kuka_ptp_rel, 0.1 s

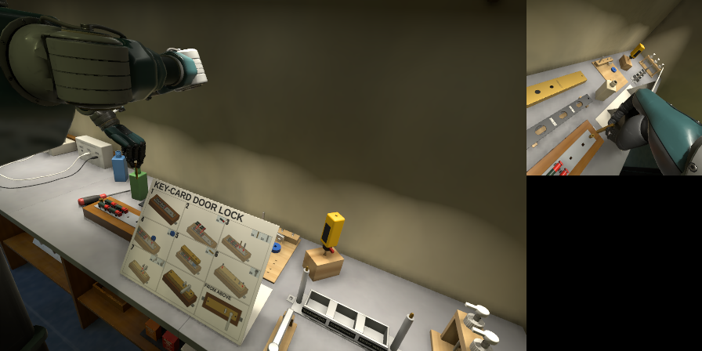R joints 90 2 -113 98 -90 106 5, 404 25 259, -1 -4 -100, 4 -100 4, 0, tips 15 37 123, 17 53 125, 6 45 63, -10 43 56, -22 42 51. Torso joints 906. Base. Camera -308 -490 637, 90 10 -42, 17 -98 11

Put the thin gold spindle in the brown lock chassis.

PTP_REL {A1 -5.21, A2 -1.60, A3 2.33, A4 -4.62, A5 -2.48, A6 2.25, A7 2.07}
GRIP(0.1)
